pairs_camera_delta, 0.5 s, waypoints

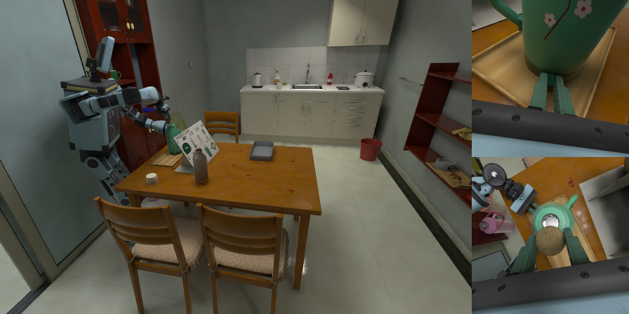R -539 -307 1812, 22 64 73, 89 18 -42, 41. L -529 -87 2028, 20 79 -58, -98 12 -17, 11. Base. Camera 1564, -3 -90 -44

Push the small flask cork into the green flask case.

R: position x=+12 y=-1 z=+25 grip=-21 | L: position x=+0 y=+0 z=+0 rotation rx=+0.0 ry=-0.1 rz=+0.0 grip=-11 | base forward=+0 left=+0 turn_left=+0.0
